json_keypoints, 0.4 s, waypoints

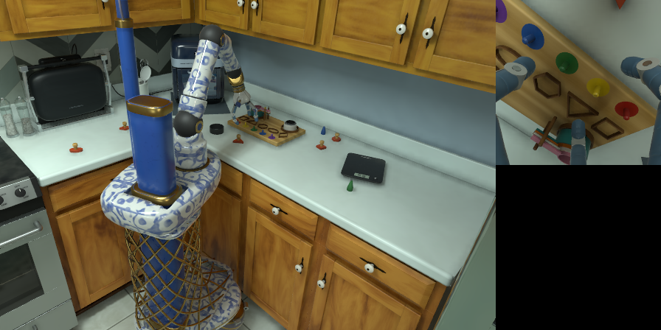R 529 -50 88, 14 -26 -95, 29 93 -22, 97, tips 0 -56 147, 48 28 147, -49 28 147. Base. Camera -1049 -700 795, 81 32 -50, 40 -92 4
{"arm": {"points": [512.6, -18.7, 203.0, 512.4, -104.8, 101.0, 546.2, 4.0, 75.8], "thumb": [0.0, -56.5, 146.5], "index": [48.5, 28.1, 146.7], "middle": [-48.9, 28.3, 146.9]}, "base": [0.0, 0.0, 0.000]}

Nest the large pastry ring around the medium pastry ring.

{"arm": {"points": [467.7, 68.7, 194.1, 432.5, 19.9, 74.9, 507.1, 110.3, 73.5], "thumb": [0.0, -56.6, 146.5], "index": [48.5, 28.2, 146.7], "middle": [-49.2, 28.6, 146.9]}, "base": [0.0, 0.0, 0.001]}
